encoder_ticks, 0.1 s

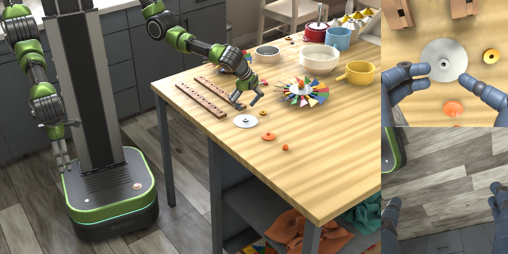R joints -4 55 21 3 -116 5, 661 -171 930, 0 0 -100, 100 0 0, 126, tips 0 -75 146, 12 74 147, -12 74 147. L joints 30 28 58 -34 -68 -115, 561 557 863, -1 -4 -100, 5 100 -4, 36, tips 0 27 130, 12 -26 130, -12 -26 131. Torso joints 722. Base. Camera 1911 -129 1810, -78 26 -56, 35 93 -6
1999,2668,2288,2082,734,2101,126,0,-75,146,12,74,147,-12,74,147,2388,2366,2713,1664,1276,738,36,0,27,130,12,-26,130,-12,-26,131,722,0,0,2048

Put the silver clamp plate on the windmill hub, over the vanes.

1999,2666,2294,2083,731,2101,126,0,-75,146,12,74,147,-12,74,147,2383,2397,2599,1645,1345,796,36,0,27,130,12,-26,130,-12,-26,131,722,0,0,2048
